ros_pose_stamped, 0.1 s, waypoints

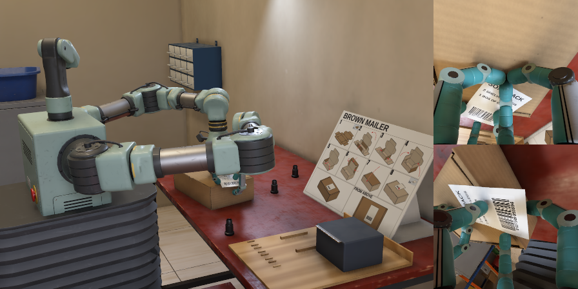R 503 -34 79, 4 51 -86, -85 -44 -30, 54, tips 0 -34 146, 30 18 146, -31 17 147. L 523 60 74, 1 -6 -100, 69 73 -4, 4, tips 0 11 133, 8 -4 133, -9 -5 132. Base. Camera -214 -1323 604, 45 85 -26, 88 -47 -3
right_pose: {position: {x: 0.5027, y: -0.0338, z: 0.0792}, orientation: {x: -0.840, y: 0.472, z: 0.114, w: 0.240}}
right_gripper: {position: 0.0536}
right_thumb: {thumb_x: 0.0000, thumb_y: -0.0342, thumb_z: 0.1463}
right_index: {index_x: 0.0301, index_y: 0.0175, index_z: 0.1464}
right_middle: {middle_x: -0.0312, middle_y: 0.0168, middle_z: 0.1467}
left_pose: {position: {x: 0.5235, y: 0.0604, z: 0.0744}, orientation: {x: 0.369, y: 0.929, z: -0.028, w: 0.017}}
left_gripper: {position: 0.0042}
left_thumb: {thumb_x: 0.0000, thumb_y: 0.0111, thumb_z: 0.1331}
left_index: {index_x: 0.0084, index_y: -0.0044, index_z: 0.1325}
left_middle: {middle_x: -0.0085, middle_y: -0.0047, middle_z: 0.1324}
base: {forward: 0.0000, left: 0.0000, turn_left: 0.000}

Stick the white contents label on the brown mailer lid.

right_pose: {position: {x: 0.5025, y: -0.0331, z: 0.0753}, orientation: {x: -0.842, y: 0.474, z: 0.103, w: 0.235}}
right_gripper: {position: 0.0528}
right_thumb: {thumb_x: 0.0000, thumb_y: -0.0344, thumb_z: 0.1470}
right_index: {index_x: 0.0306, index_y: 0.0177, index_z: 0.1469}
right_middle: {middle_x: -0.0269, middle_y: 0.0196, middle_z: 0.1473}
left_pose: {position: {x: 0.4765, y: 0.0594, z: 0.0687}, orientation: {x: 0.366, y: 0.930, z: -0.033, w: 0.015}}
left_gripper: {position: 0.0050}
left_thumb: {thumb_x: 0.0000, thumb_y: 0.0119, thumb_z: 0.1353}
left_index: {index_x: 0.0088, index_y: -0.0047, index_z: 0.1326}
left_middle: {middle_x: -0.0086, middle_y: -0.0047, middle_z: 0.1329}
base: {forward: -0.0001, left: 0.0002, turn_left: 0.000}
